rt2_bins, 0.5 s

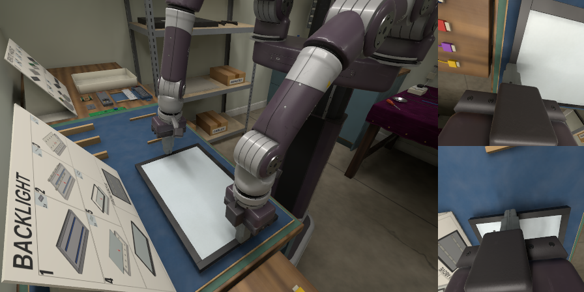R 473 -281 873, 3 -16 -99, -97 25 -8, 0. L 570 89 870, 0 0 -100, -26 -97 0, 0. Base. Camera 841 212 1306, -66 -50 -57, -63 78 5

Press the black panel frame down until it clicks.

0 90 138 189 129 128 128 84 90 137 189 128 129 128 81 128 128 128
